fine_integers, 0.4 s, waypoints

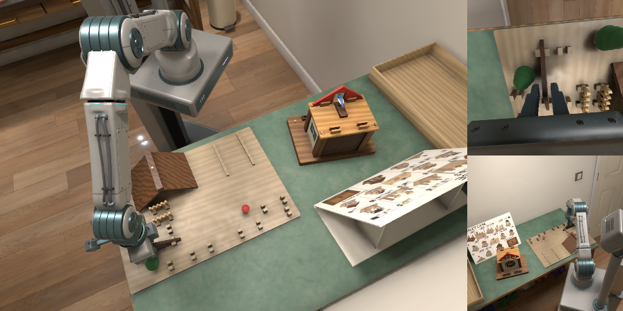R 270 -582 67, 0 0 -100, -73 68 0, 18. Base. Camera 583 -628 841, -24 43 -87, 92 39 -6
26988,-58233,6662,-12571,28750,-53,1787,0,0,0

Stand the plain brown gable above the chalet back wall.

26985,-58223,6615,-12569,28751,-59,0,0,-3,1
